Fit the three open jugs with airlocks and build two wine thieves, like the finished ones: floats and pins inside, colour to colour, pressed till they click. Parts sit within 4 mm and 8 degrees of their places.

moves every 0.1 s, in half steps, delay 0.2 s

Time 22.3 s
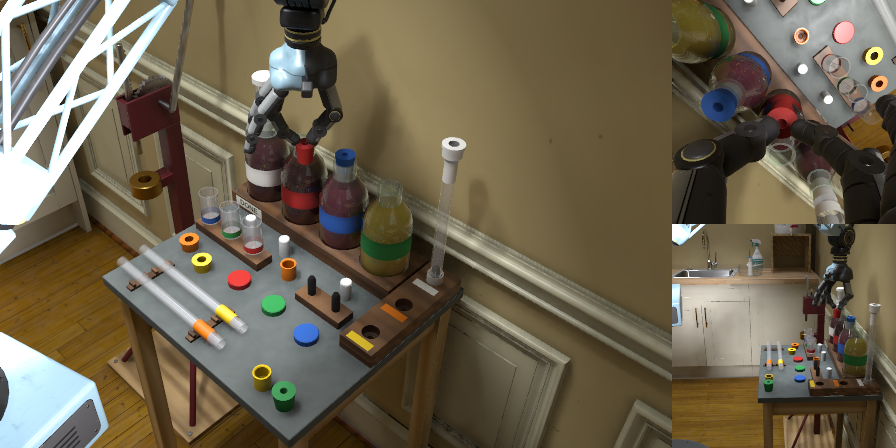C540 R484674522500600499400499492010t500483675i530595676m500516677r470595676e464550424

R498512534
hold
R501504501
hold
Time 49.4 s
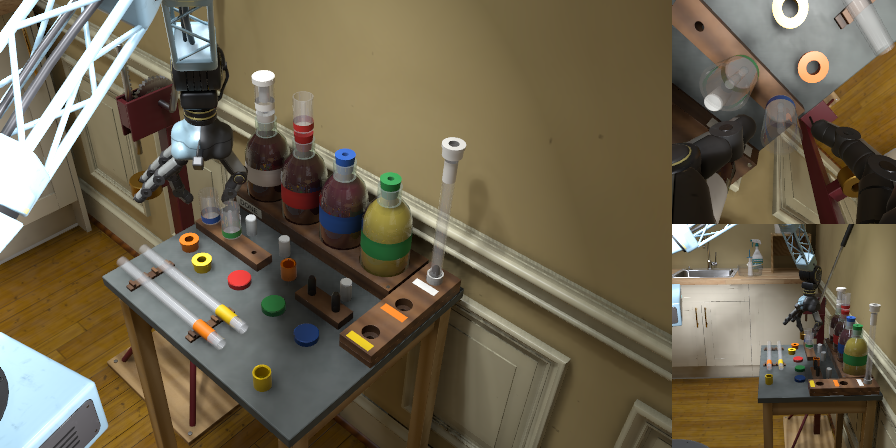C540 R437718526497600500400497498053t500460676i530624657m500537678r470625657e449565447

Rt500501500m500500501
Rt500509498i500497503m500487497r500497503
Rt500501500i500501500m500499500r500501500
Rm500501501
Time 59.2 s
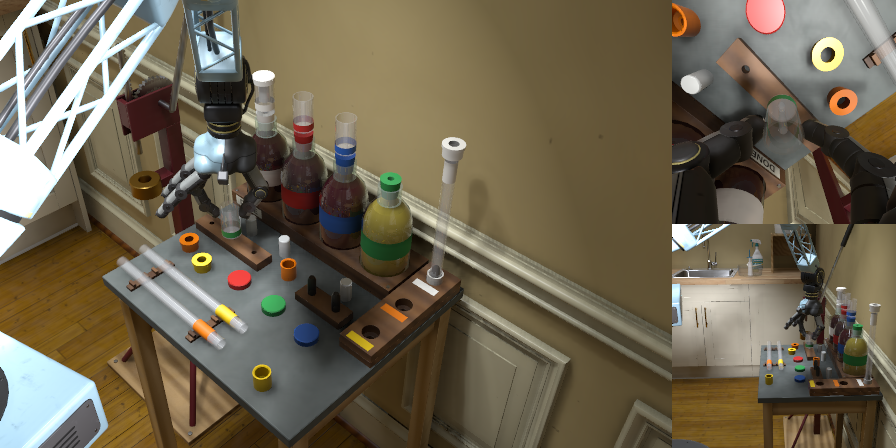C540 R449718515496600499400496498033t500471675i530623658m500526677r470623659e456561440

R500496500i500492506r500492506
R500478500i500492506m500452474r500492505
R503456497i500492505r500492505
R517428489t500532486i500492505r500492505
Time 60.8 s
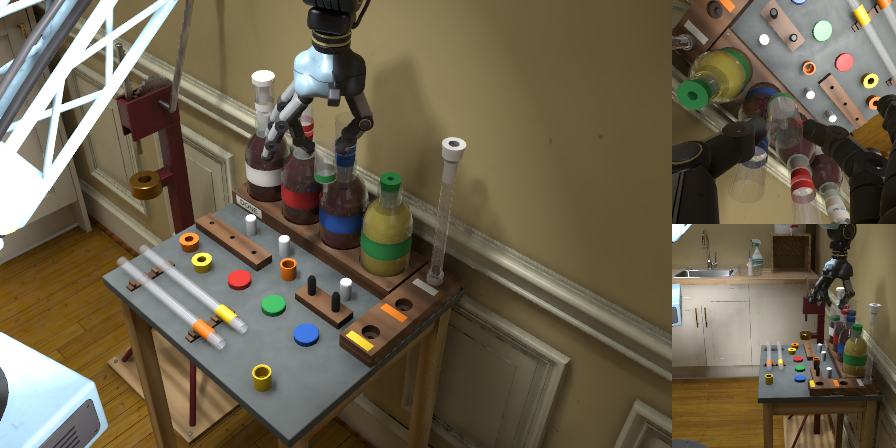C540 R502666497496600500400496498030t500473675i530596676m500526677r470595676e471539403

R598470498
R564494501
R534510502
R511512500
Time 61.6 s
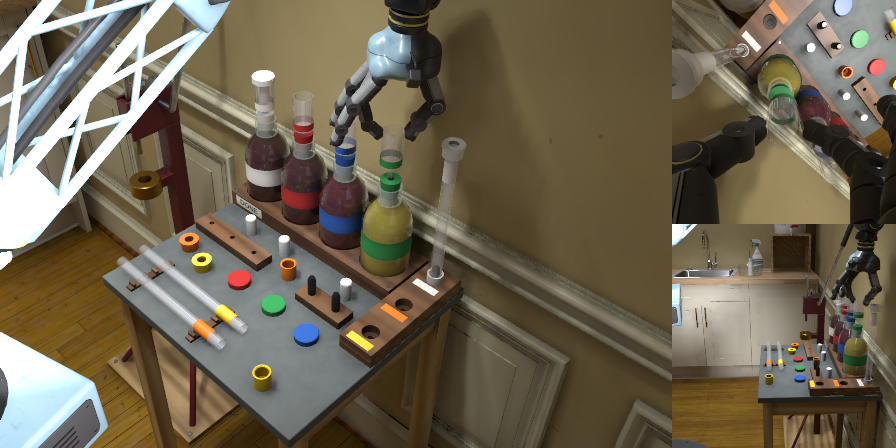C540 R524661496496600499400496498030t500473675i530596676m500526677r470595676e478545402

hold
R499498501
R499498501
hold
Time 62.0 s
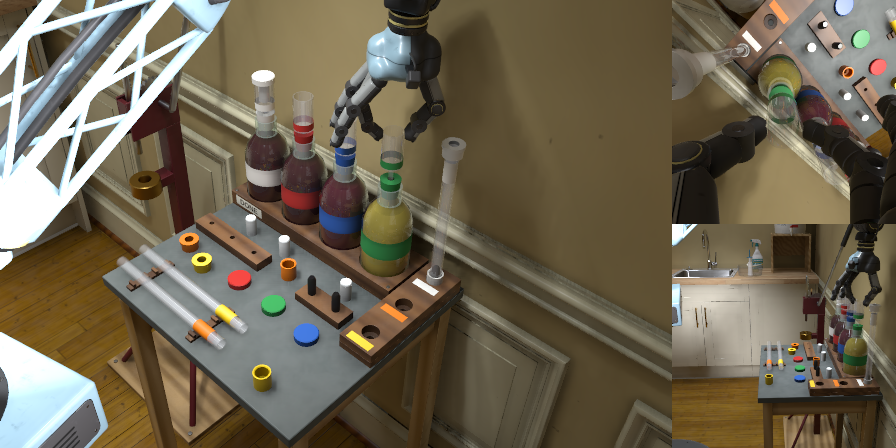C540 R524661496496600499400496498030t500473675i530596676m500526677r470595676e478545402

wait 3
R500500497
R501504496
R501508499
R500512500
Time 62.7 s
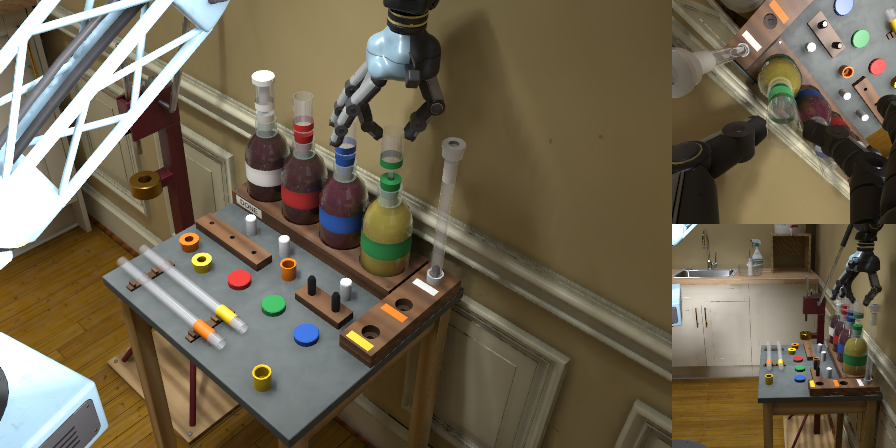C540 R523661496496600499400496498030t500473675i530596676m500526677r470595676e478545402

R500512500
R500512500
R500512500
R500512500
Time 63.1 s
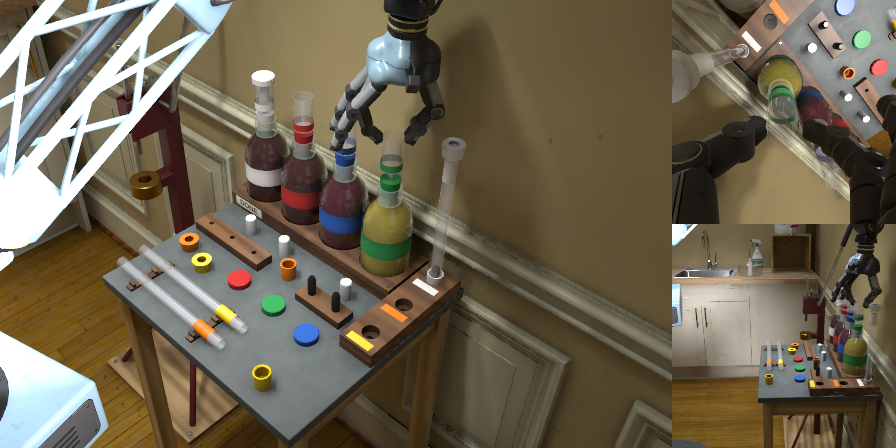C540 R524663496496600499400496498030t500473675i530596676m500526677r470595676e479546402

R500512500
R500512500
R500512500
R499514499
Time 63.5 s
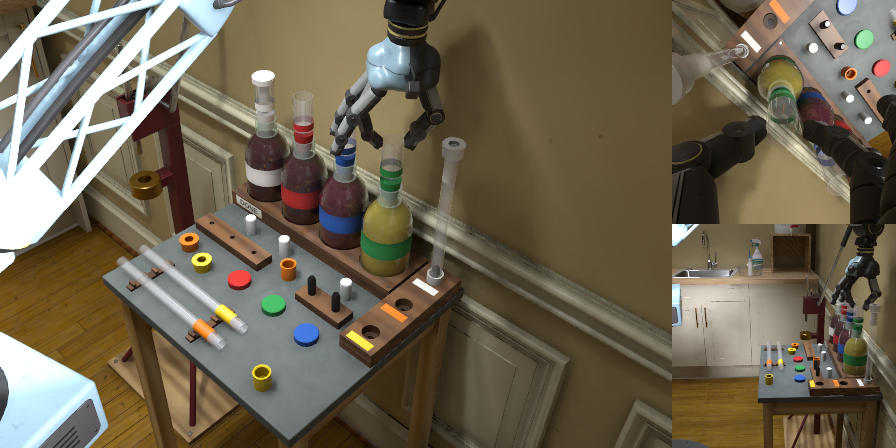C540 R524665496496600499400496498030t500473675i530596676m500526677r470595676e479547403

R499520499
R499524499
R499528499
R500532500
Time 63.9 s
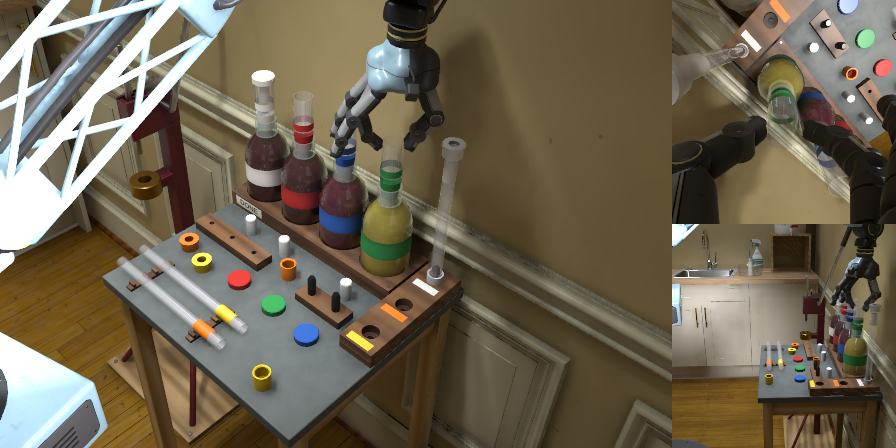C540 R524666496497600500400497498030t500473674i530596676m500526677r470595676e479547403

R500536500
R499538499
hold
R503502503500500500500
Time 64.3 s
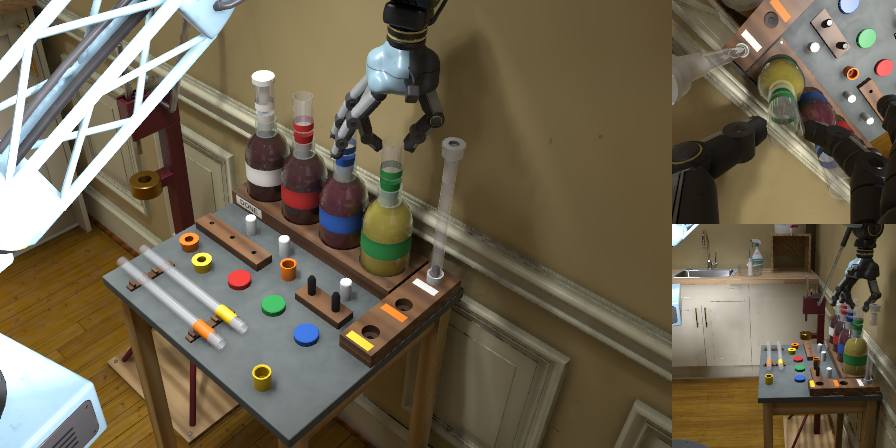C540 R524666496497600500400497498030t500474674i530596676m500527676r470595676e479547403

R501502501499500501500
hold
R497506500
hold
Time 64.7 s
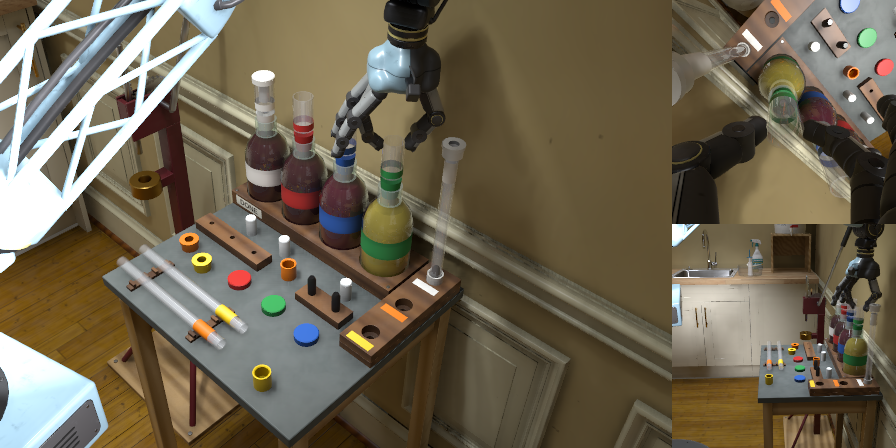C540 R524666496496600500400496498030t500473674i530596676m500526677r470595676e479547403

hold
R497504497t500525490i500499500m500462483
R497500497t500509497m500486496
R499500499t500499500i500501500m500500501
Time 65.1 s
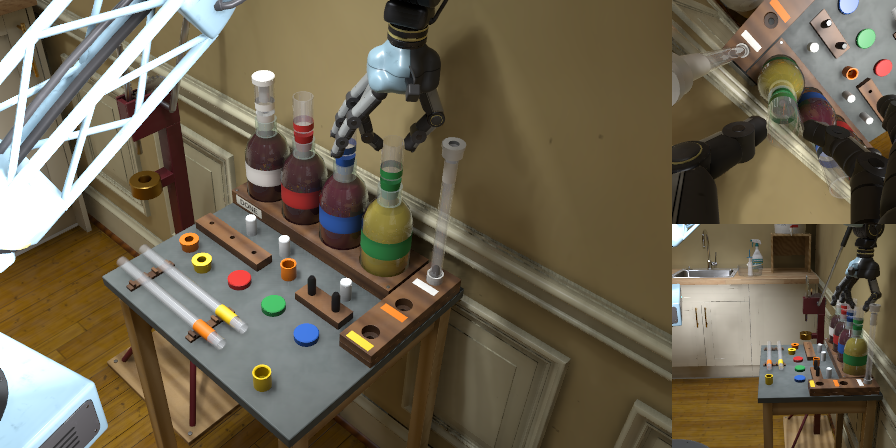C540 R524666496496600500400496498030t500473674i530595676m500527677r470595676e479547403

Ri500501500
Rm500501500
R500498500t500500499
R500482500t500498499m500502499
R497462500t500493500i500509495m500507499r500510495
R490444499500504500500t500489501i500517490m500509500r500517491
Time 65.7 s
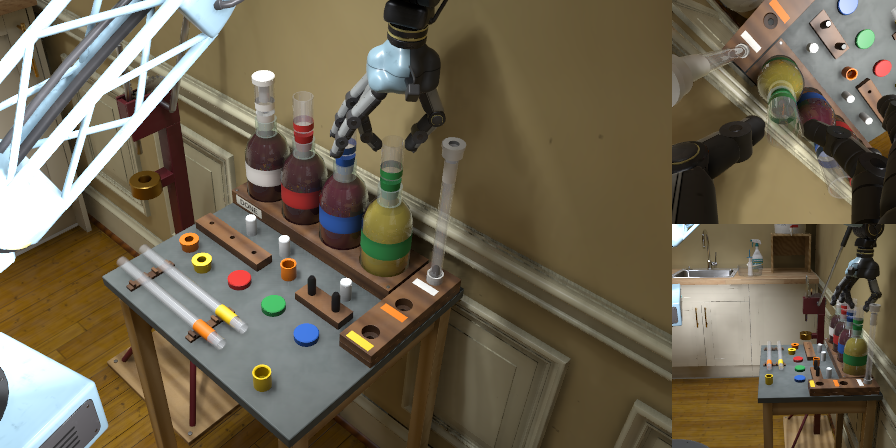C540 R524665496496600499400496498036t500470675i530596676m500529677r470595676e479546402

R479440502500506500500t500492501i500519488m500507501r500517490
R452458506500508500500i500518488r500514490
R425486511500512500500i500511492r500511491
R403520519500516500500t500499501i500507494r500510492
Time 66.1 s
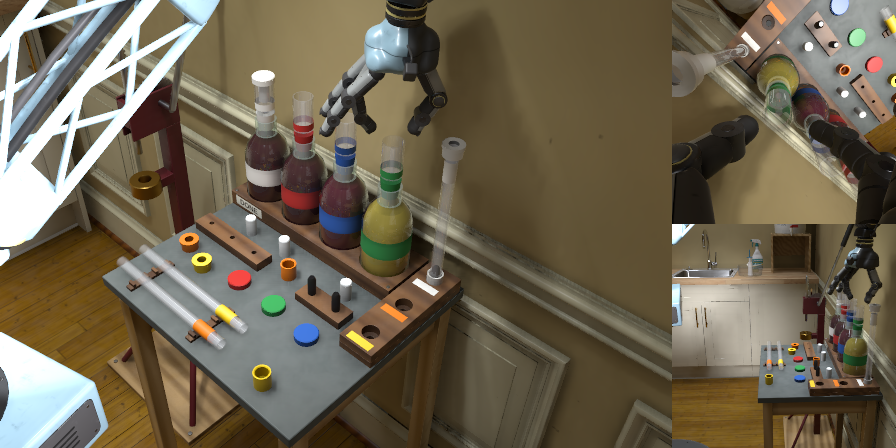C540 R521655496496600500400496501053t500461675i530613665m500537677r470612667e474540400

R394544525499520501500i500504497r500507494
R394562528499522501500
R400570531500522500500
R403576534500522500500r500501499
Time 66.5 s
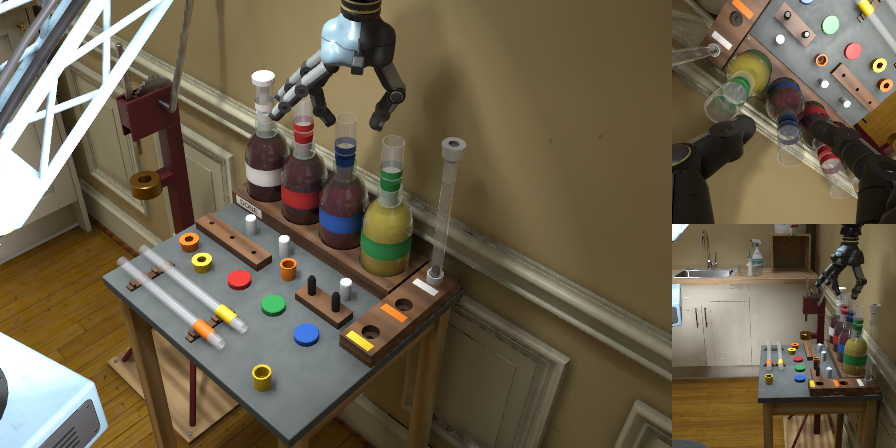C540 R501660500496600500401496513055t500460676i530624658m500538678r470623658e466537405

R408582536500520500500
R414588539500518500500
R418592540500514500500
R423596545
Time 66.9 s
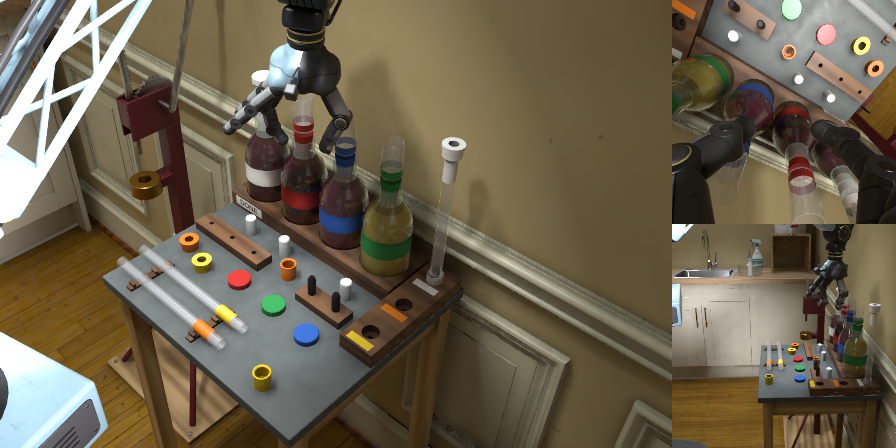C540 R481676507497600500404497528055t500460676i530624657m500538678r470624657e460541417

R427602546501502501500
R435606546
R444608543
R455608537
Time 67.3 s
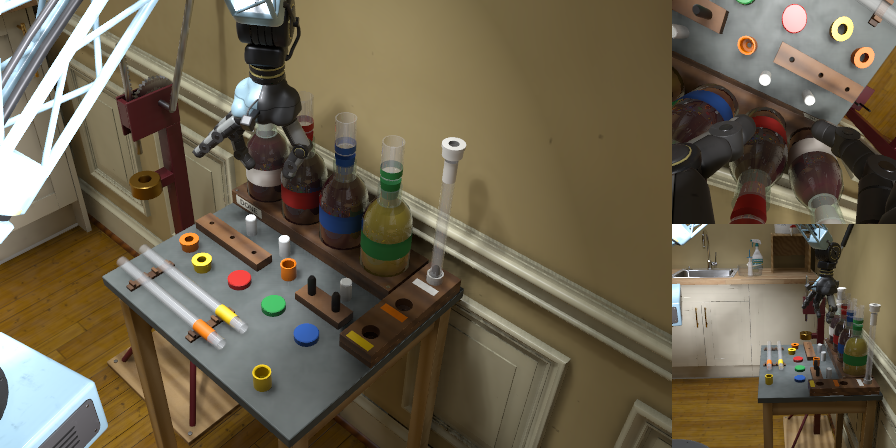C540 R465697517496600500406497533055t500460676i530624657m500538678r470624657e457552432

R469600529
R485578516
R496552507
R500526500
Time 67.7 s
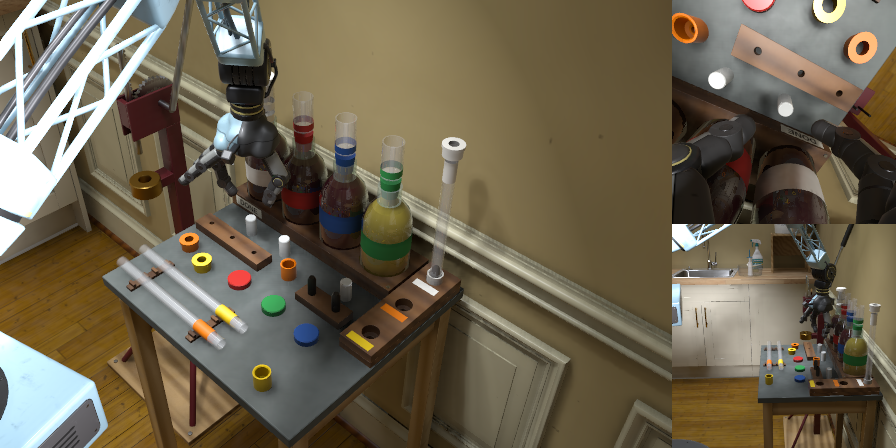C540 R457718524496600500406497533055t500460676i530624657m500538678r470624657e456566444

hold
hold
hold
hold
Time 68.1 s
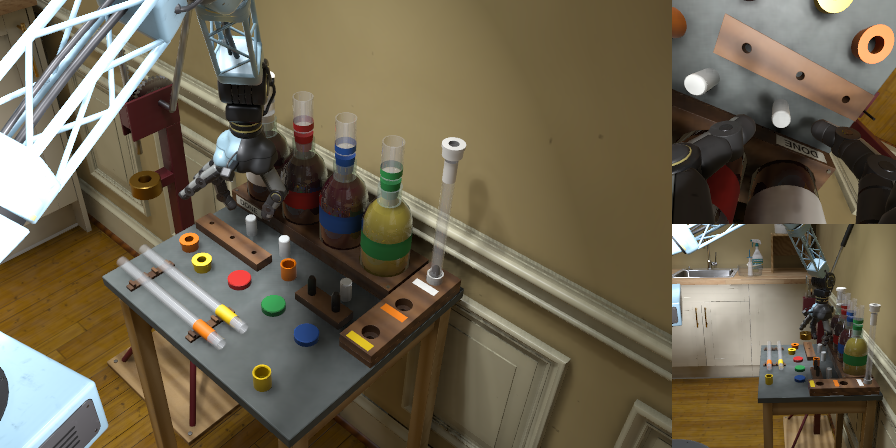C540 R457723524496600500406497533055t500460676i530624657m500538678r470624657e456568446

hold
R501500499
hold
R503502500
hold
R500500500
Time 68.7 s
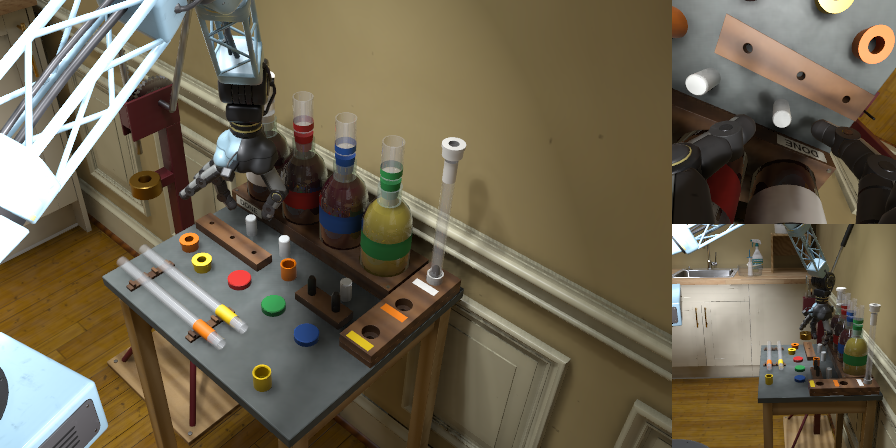C540 R457723524496600500406496533055t500460676i530624657m500538678r470624657e456569446

Rt500502500m500499500
R499504501t500506500m500495500
R500510503m500492500
R500520503t500505500m500496501
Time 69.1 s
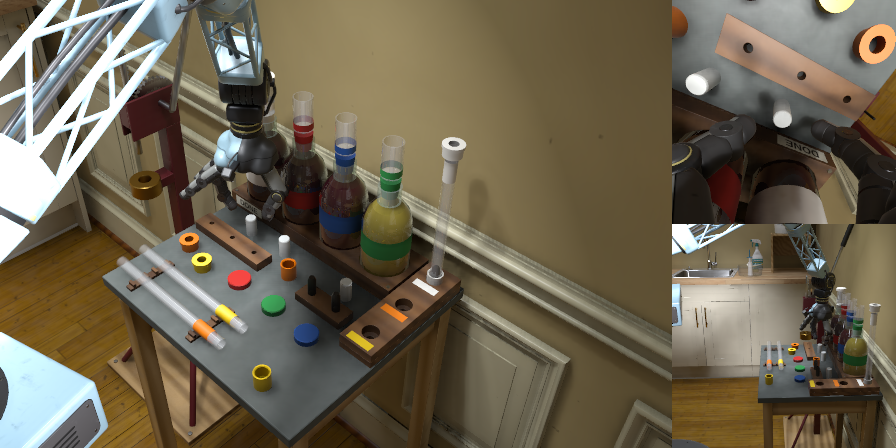C540 R457724524496600500406496533051t500461676i530624657m500536678r470624657e456569446

R500526500501500499500t500506500m500496501
R500526500t500502500m500499500
R500520500t500509498i500498502m500486496r500498502
R500510500t500502500i500500499m500498500r500501500
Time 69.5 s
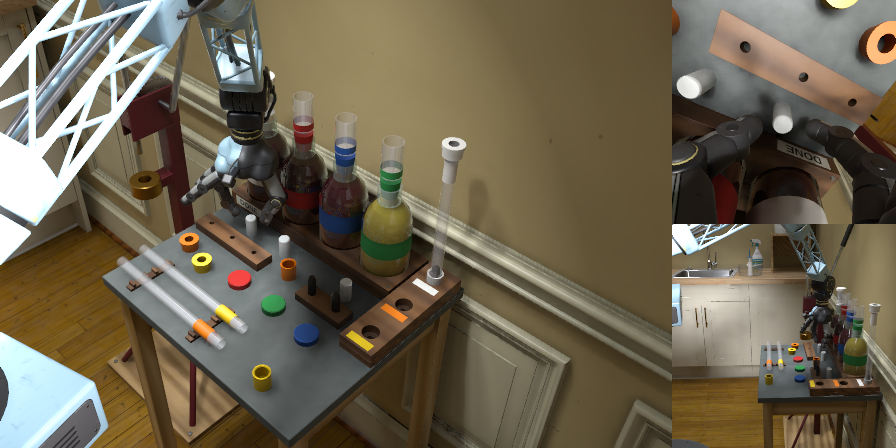C540 R457728524497600501406497533040t500467676i530624657m500531679r470624657e456572448

Rt500506499i500499500m500493499r500499501
Rt500499501i500502498m500504502r500500499
Rm500503501r500501499
R500500500t500501501i500505496m500500501
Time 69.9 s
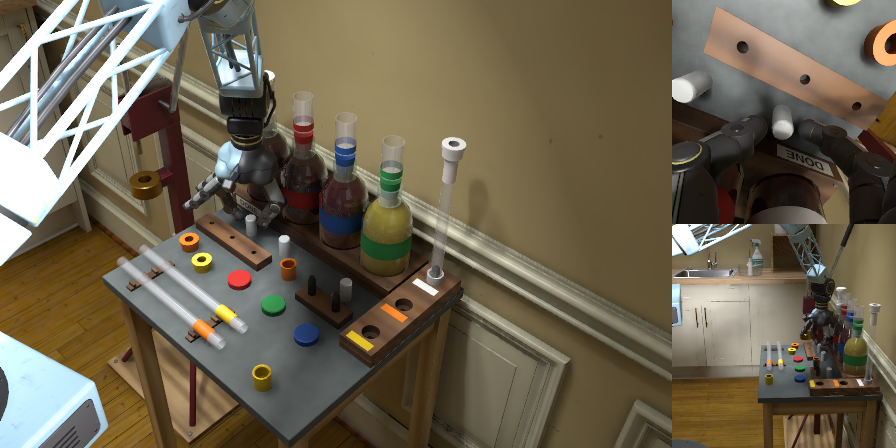C540 R457730524497600501406497533029t500472675i530620661m500524677r470621660e456573448

Rt500505500m500495500r500504496
Rt500506500
Rt500506500m500494500
R500500500t500505500m500495500
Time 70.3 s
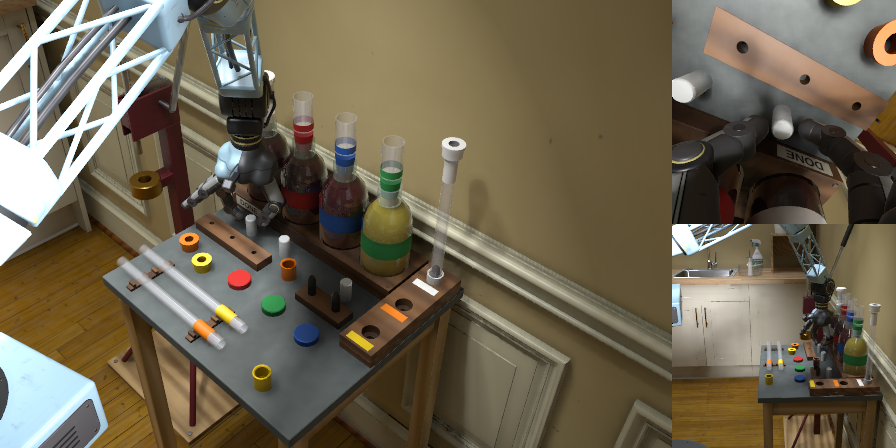C540 R457730524497600501406497533024t500475676i530624657m500522678r470621660e456573448

Rt500501500m500498500
Rt500504499i500498501m500494498r500503497
Rt500506497i500494505m500490496r500499500
R500496500t500508497i500493506m500488495r500495504
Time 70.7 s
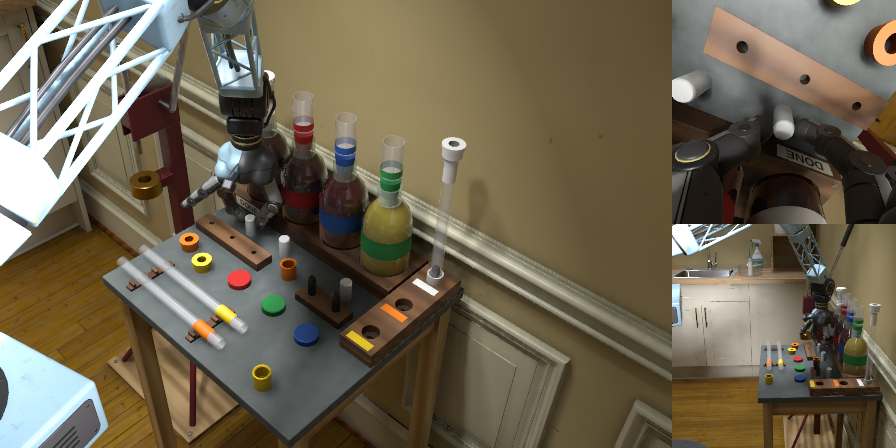C540 R457730525497600501406497533019t500477676i530624658m500520678r470620661e456573448

R500474500501498501500i500492506m500489496r500494504
R501446499t500508497i500492506m500489496r500496503
R504408496500496500500i500492506r500498502
R507384490497492500500i500492505
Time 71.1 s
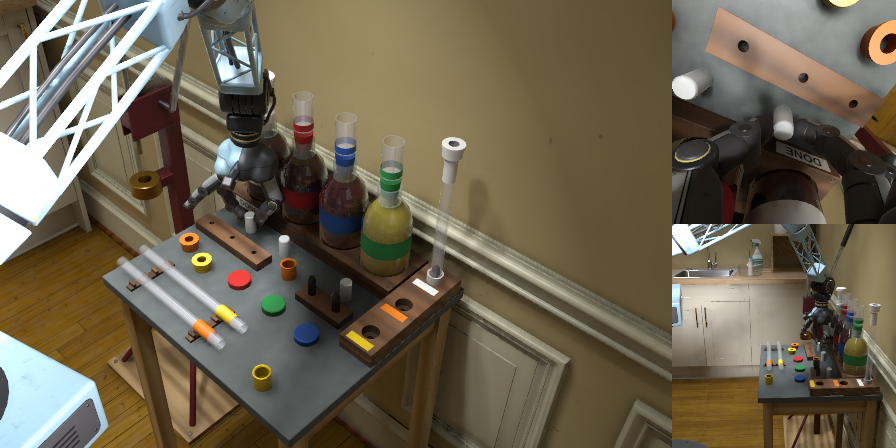C540 R457725525497600502405496532017t500478676i530615665m500518678r470609670e456569446

R513368487499490501500i500492505r500499500
R518366481500490500500i500492505r500498501
R529368476500490500500i500492505r500496502
R539372474499488501500i500493504r500494503
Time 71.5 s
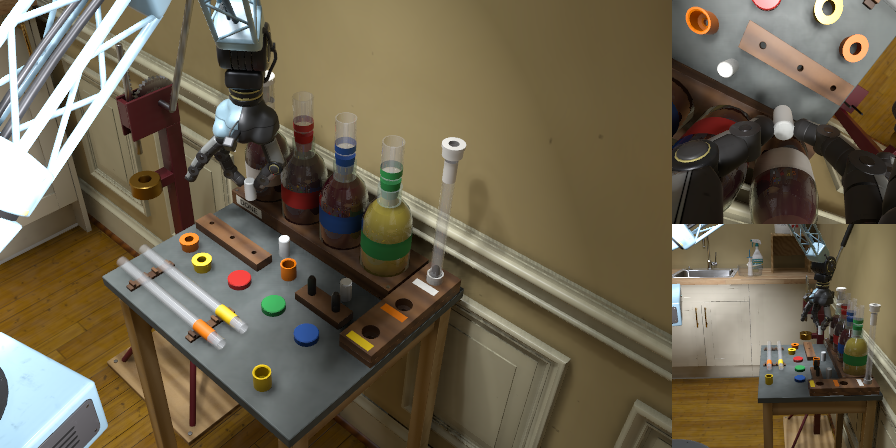C540 R460699522497600502404496526017t500479675i530605671m500519678r470607670e456553434

R553376474499488501500
R566384472497488500500r500494503
R580392475497488500500i500498501r500494503
R592402481499488501500
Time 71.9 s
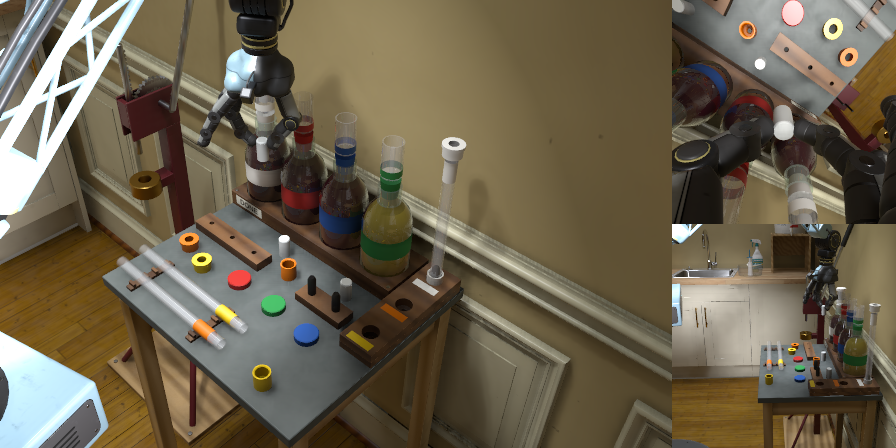C540 R470674517497600501402497518017t500479675i530599675m500519678r470601673e457541420

R606414486499490501500r500496502
R610428493500490500500
R605448502500492500500
R591470505
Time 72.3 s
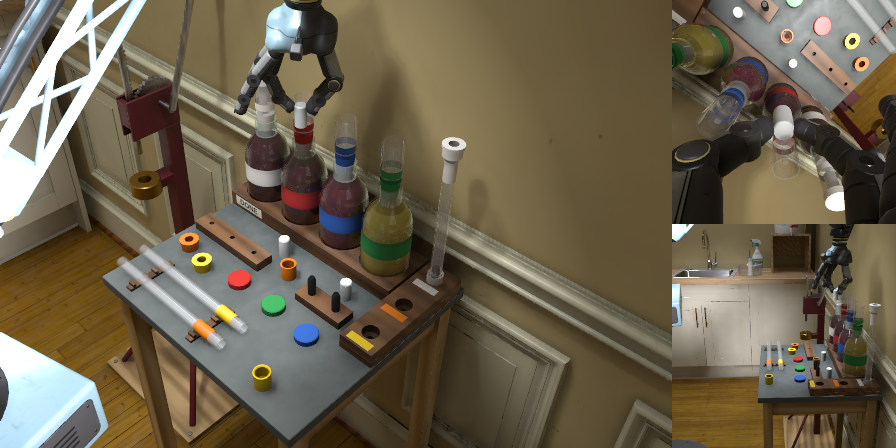C540 R490655514496600501401496510016t500479675i530597676m500519678r470596676e463538411

R561496506499498499500
R531514505499498499500
R511514503
hold
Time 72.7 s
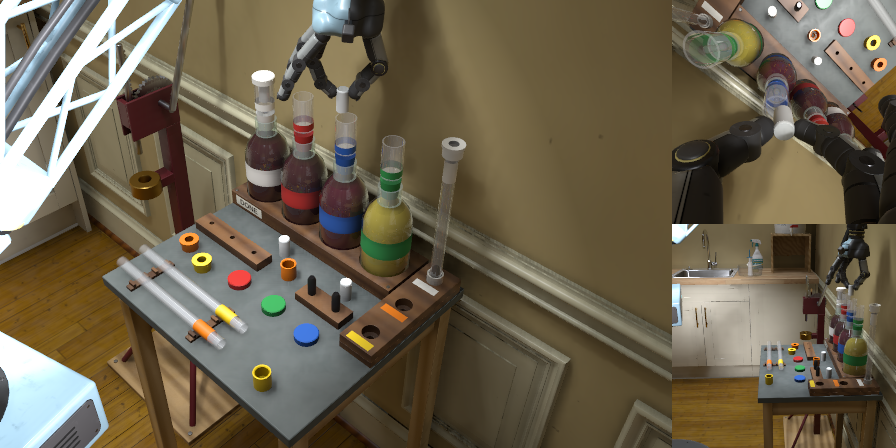C540 R503653515496600500400496507016t500479675i530597676m500518678r470595676e468543412

hold
hold
R499502501
hold
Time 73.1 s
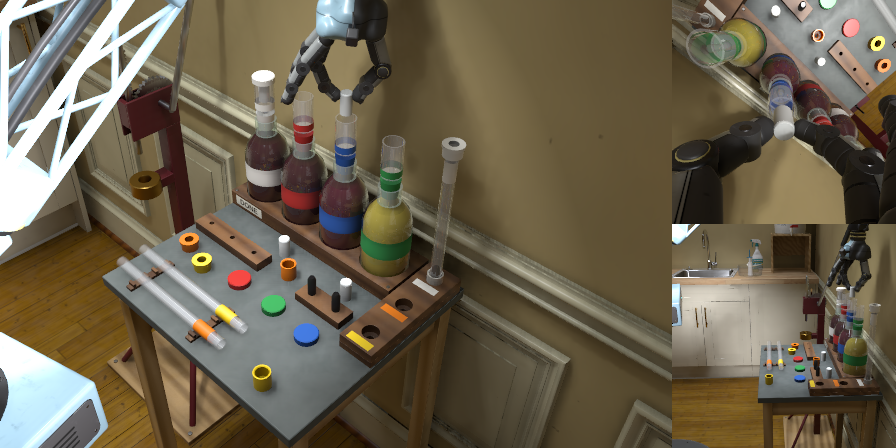C540 R504653515496600500400496507016t500479675i530597676m500518678r470595676e468544413

hold
R499502501
hold
hold
hold
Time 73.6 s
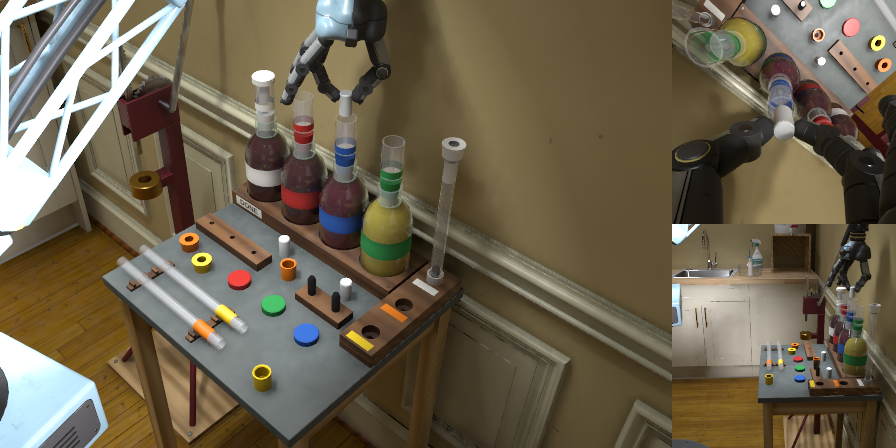C540 R504654515496600500400496507016t500479675i530597676m500518678r470595676e468544413

R503502497
R503506497
R503516497
R501526499
R500532500
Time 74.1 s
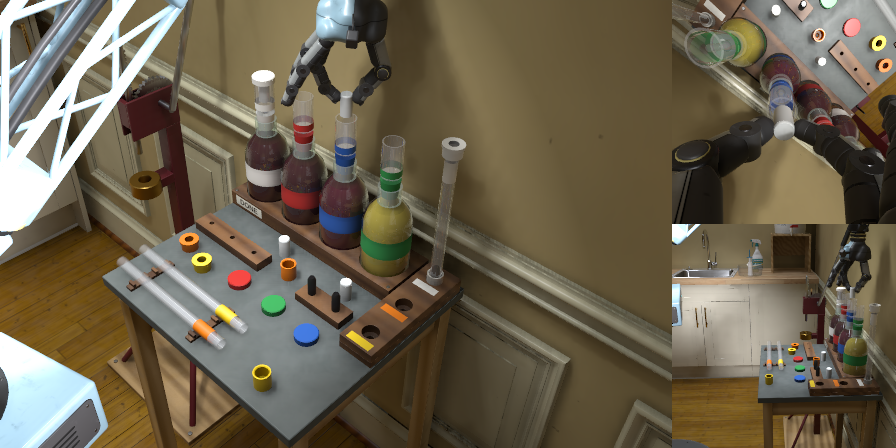C540 R504655514496600500400496507016t500479675i530597676m500518678r470595676e469544413

R500528500
R500516500
hold
hold
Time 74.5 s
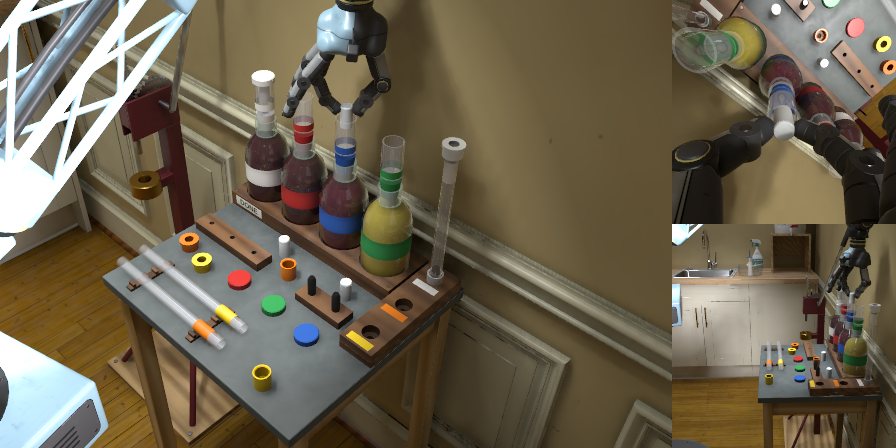C540 R504661514496600500400496507016t500479675i530597676m500518678r470595676e470546414

hold
hold
hold
R499498499
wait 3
R500498500t500505499m500491497r500499500
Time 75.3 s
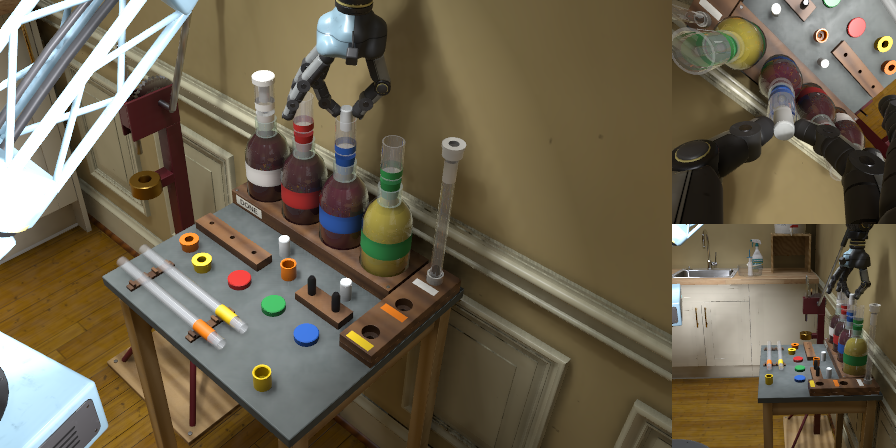C540 R504661514496600500400496507016t500479675i530597676m500518678r470595676e470546414

Rt500502499m500497499
Rt500499500m500501500r500501500
R500498500r500501500
Rt500499500m500501500
R500496500t500499500
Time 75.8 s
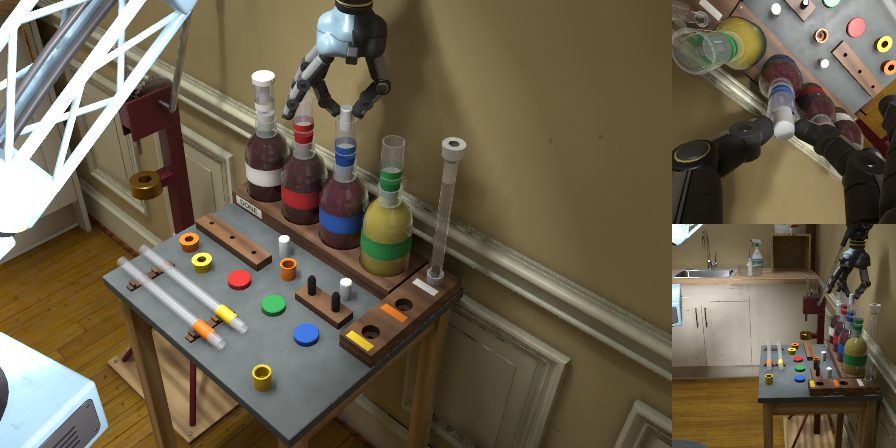C540 R504660514496600500400496507019t500478675i530597676m500520678r470596676e470546414

R496488499t500497500m500503500
R482478496500502500500t500493500i500509495m500507500r500509495
R449482489500508500500t500494500i500516490m500506500r500517490
R418498484500514500500i500516490r500520487
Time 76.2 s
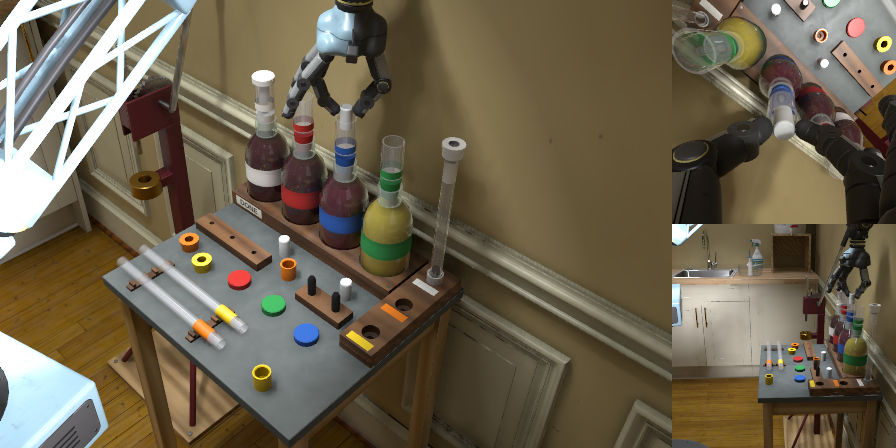C540 R504659514496600500400496507023t500476676i530598676m500522678r470596676e469544413

R405536483500520500500i500516489r500516489
R411570483500526500500i500513490m500501500r500513491
R431600485500530500500r500508494
R450614491500532500500r500505496
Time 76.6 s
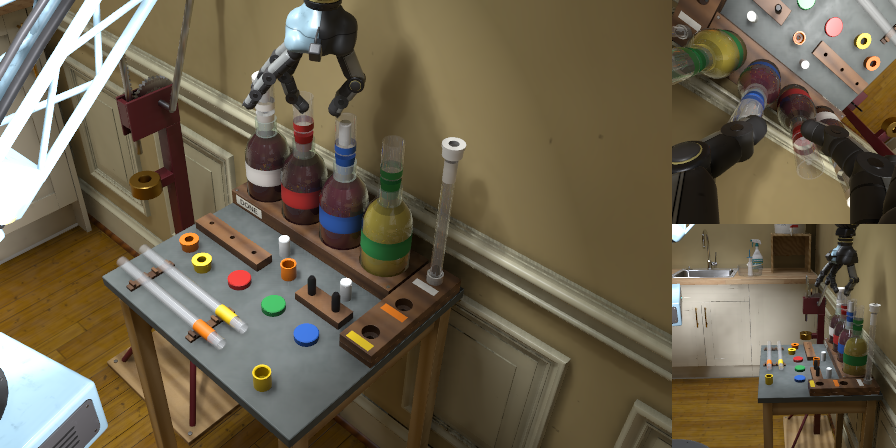C540 R487662511497600501402497518033t500471676i530618663m500527678r470618663e461538413

R465624493499532501500i500502498
R474628495500532503500r500501499
R483630497501532501500i500501499
R489628497501530499500
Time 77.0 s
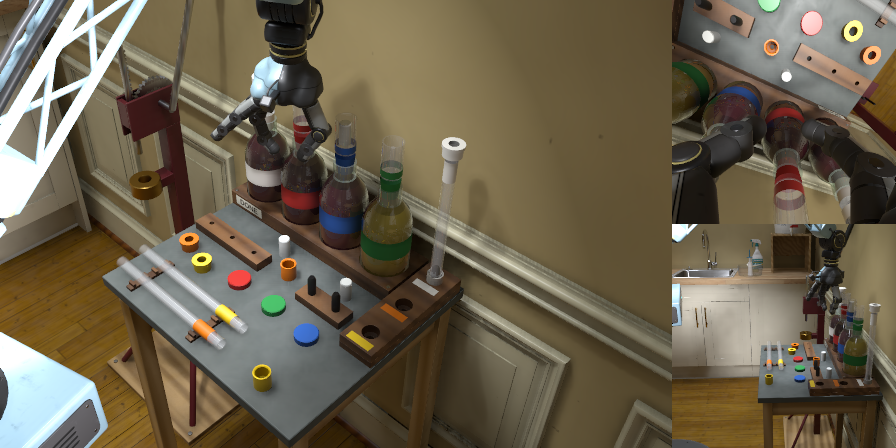C540 R477686509497600501409497541034t500471676i530624658m500528678r470624658e460545422

R493622499501526499500
R497610500501520499500
R501588499503514500500
R500562500503508500500
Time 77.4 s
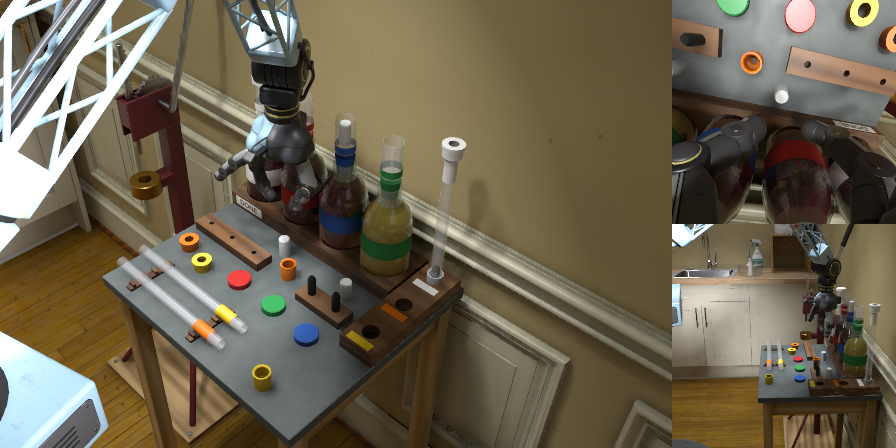C540 R475712509497600501419497559034t500471676i530624657m500528678r470625657e461557434

R500532500
R500510500500500500500
hold
hold
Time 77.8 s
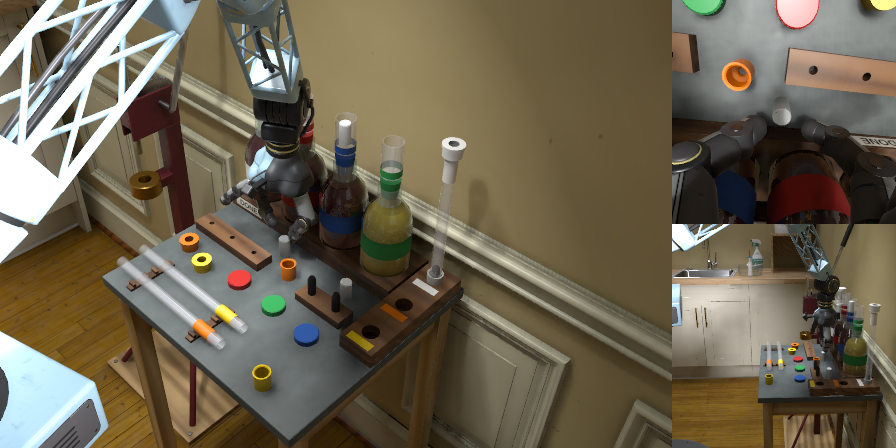C540 R475723509497600502422496563034t500471676i530624657m500528678r470625657e462562437

R499504499
R499510499
R500520500
R500528500
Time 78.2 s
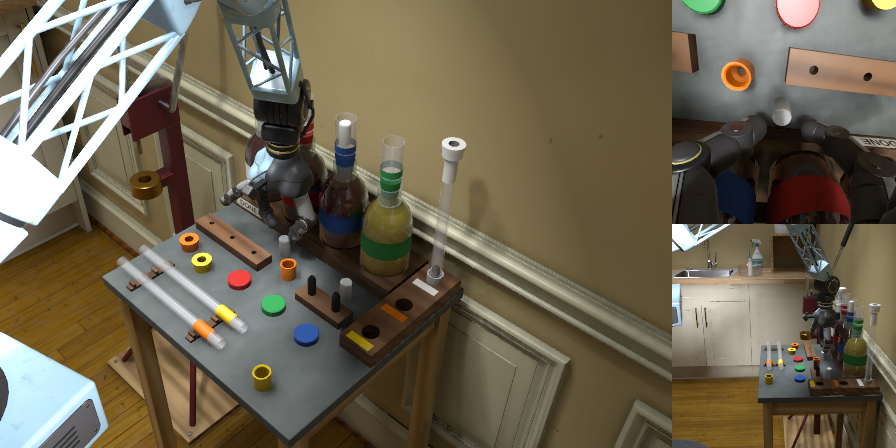C540 R475724509497600502422496563034t500471676i530624657m500528678r470625657e462563438

R500528500
R500520500
R500510500
hold
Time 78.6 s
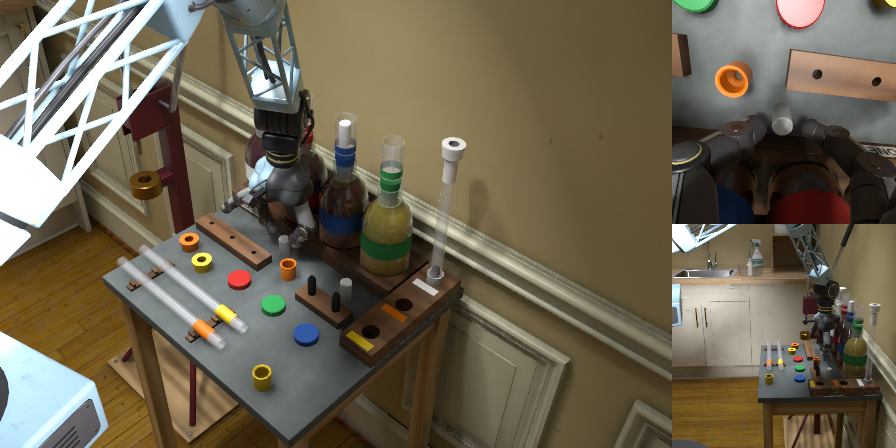C540 R475729509497600502422496563034t500471676i530624657m500528678r470625657e463567440

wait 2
Rt500501500m500498500
Rt500505500m500495500
Rt500508500m500492500
Rt500506500m500495500
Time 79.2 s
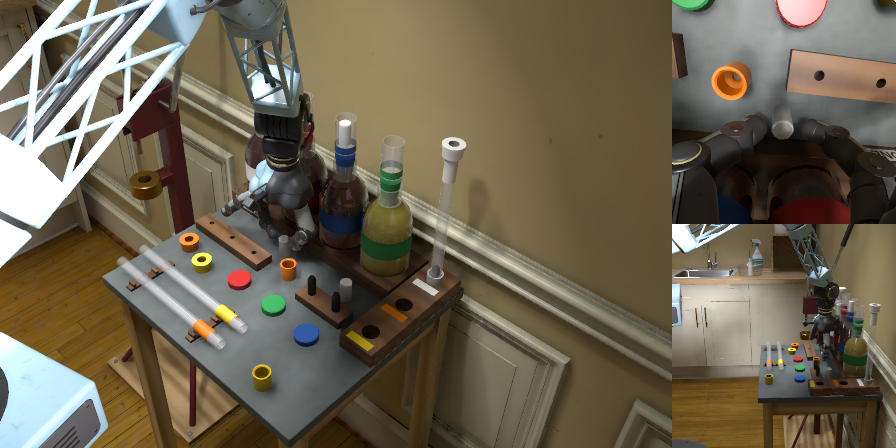C540 R475730509497600502422496563032t500471676i530624657m500527678r470625657e463567440

Rt500504500m500495500
Rt500504500m500496500
Rt500501500i500500501m500497499r500499501
Rt500504498i500495504m500493497r500496504
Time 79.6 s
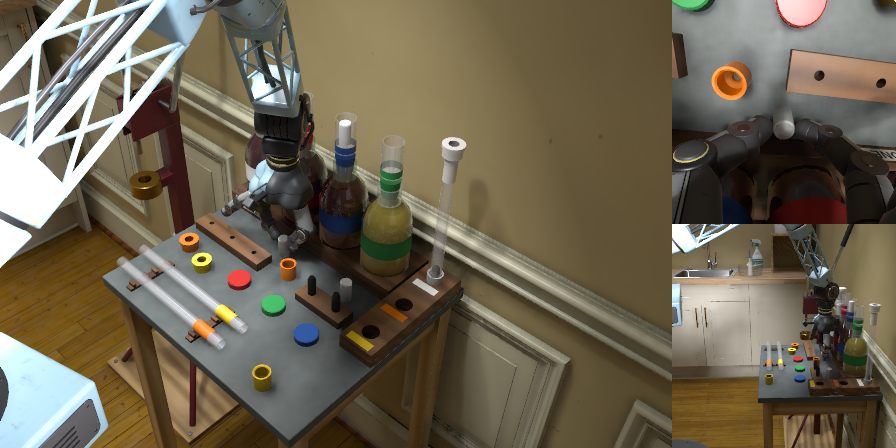C540 R475730509497600502422496563019t500477676i530624657m500520678r470625657e463567440

Rt500507497i500493506m500488495r500493506
Ri500490508m500489496r500492507
Rt500507498i500493505r500490507
Ri500496503r500493505
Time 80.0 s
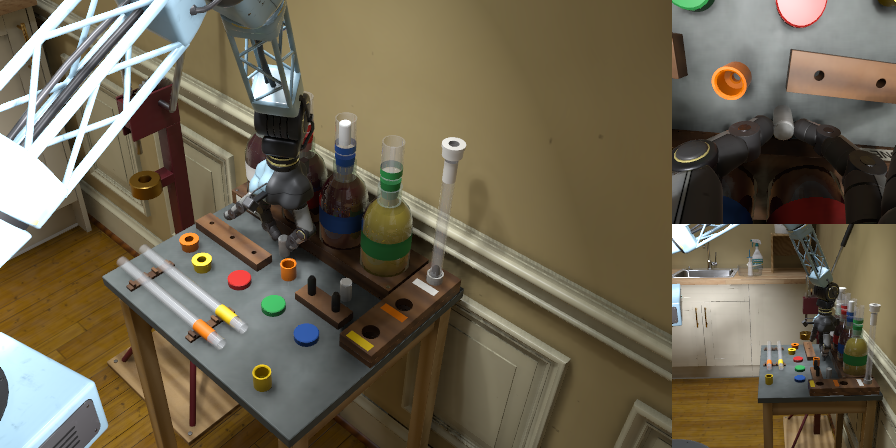C540 R475730509497600502422496563017t500478675i530614666m500519677r470617664e463567440

Ri500499501r500494504
Ri500501499r500492505
hold
Ri500499500r500494503
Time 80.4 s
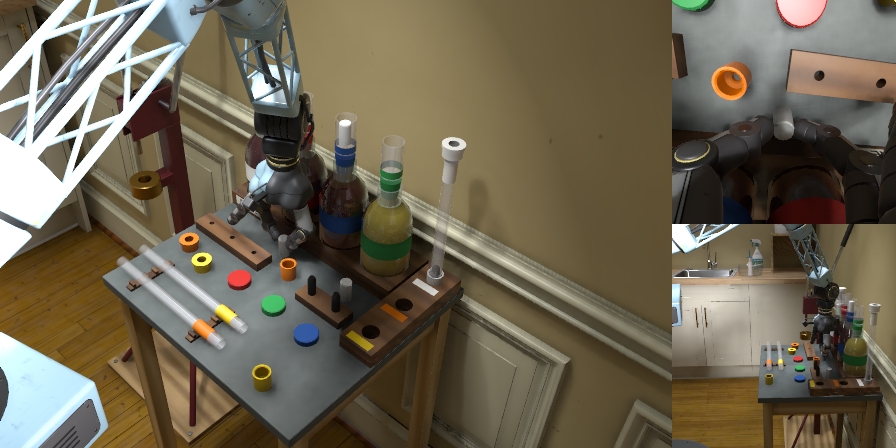C540 R475730509497600502422496563017t500478675i530608670m500519677r470608670e463567440

R500496500i500496502r500496502
R500474500500498500500i500494503r500496502
R500446500500494500500i500493504r500495502
R501414501500488500500i500494503
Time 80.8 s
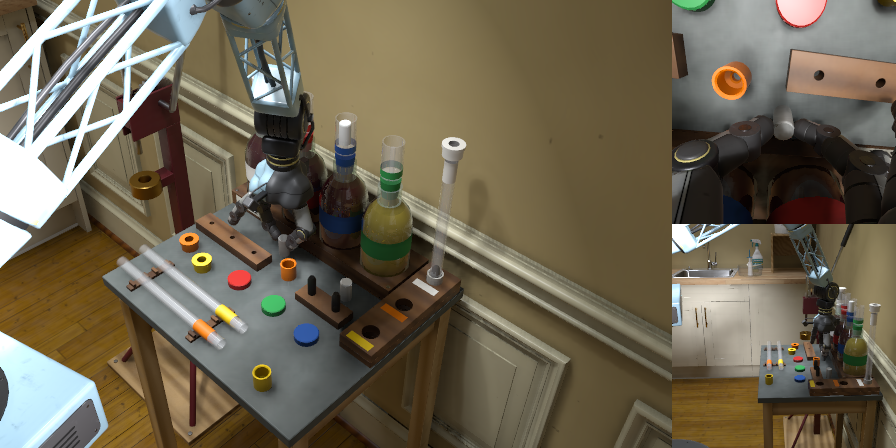C540 R475728509497600502422496562017t500478675i530605672m500519677r470601673e463566439

R501394501500482500500i500495503r500496502
R501382504500476500500
R503378506499472499500
R504378510499470499500
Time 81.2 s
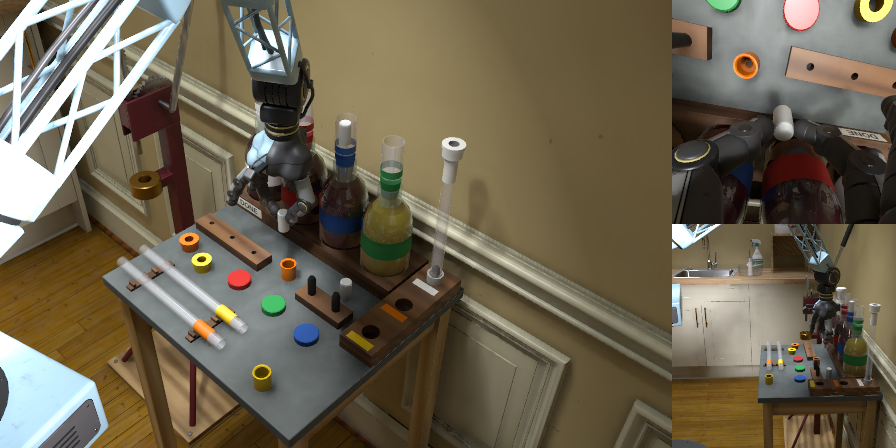C540 R475708509497600502415496552017t500479675i530598675m500519677r470596676e461553430

R506378514500468500500
R507378518499468501500
R509380523499468501500
R510384532499468501500
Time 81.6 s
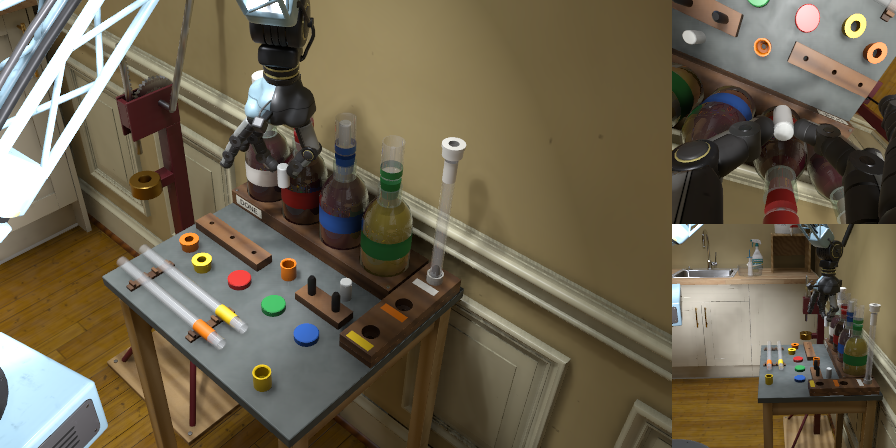C540 R476682512497600502405497532017t500479675i530598676m500519677r470596676e460543420

R513386541500468500500
R520394554500470500500
R526406565500474500500
R526438570499480501500
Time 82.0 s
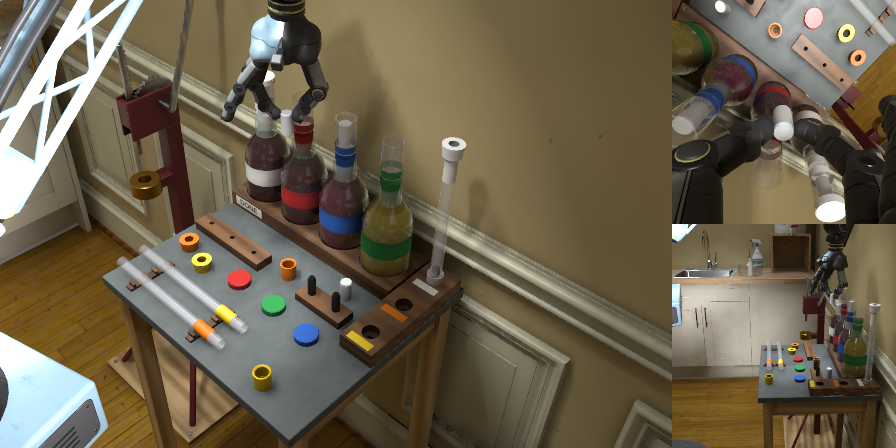C540 R479659520497600501401497510017t500479675i530598676m500519677r470596676e459540417

R523468565499486501500
R516502546500492500500
R507520524
R503520508
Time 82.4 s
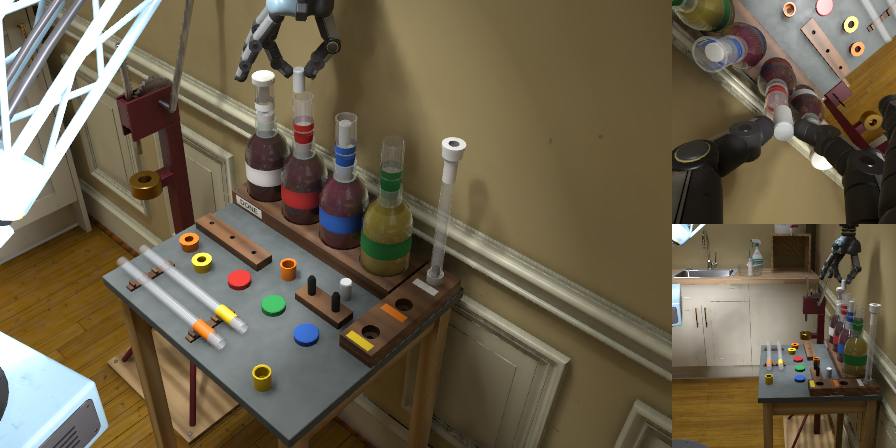C540 R484650532496600500400496499017t500479675i530598676m500519677r470596676e461547424

R501508501
hold
hold
R503506500
